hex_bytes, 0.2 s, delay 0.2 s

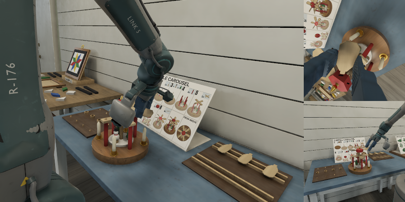R -26 250 616, -16 84 51, -50 38 -78, 34. Base. Camera 442, 2 31 95, 100 -7 0

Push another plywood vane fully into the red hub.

7927ED8327E77F67DFB4C800800800
